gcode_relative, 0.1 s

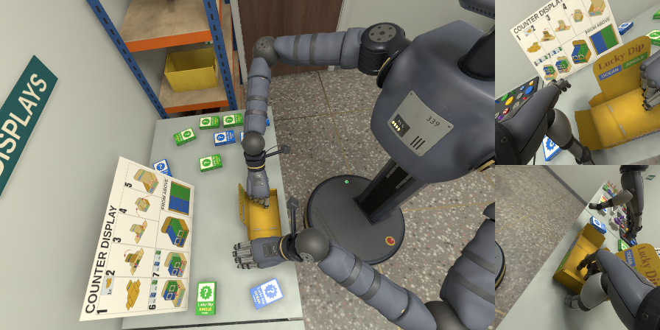R 487 -112 20, 0 0 -100, 33 94 0, 38, tips 15 10 125, 15 83 125, 6 44 74, -10 40 66, -22 39 59. L 565 55 85, -2 -18 -98, -96 27 -3, 96, tips 15 37 106, 21 -130 107, 4 -130 108, -13 -131 105, -30 -124 85. Base. Camera 590 194 829, -11 -49 -87, -91 39 -11

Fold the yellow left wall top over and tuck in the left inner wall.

T1 G91 G1 X-0.7 Y0.6 Z-2.0 A0.0 B0.0 C0.0 S38.1
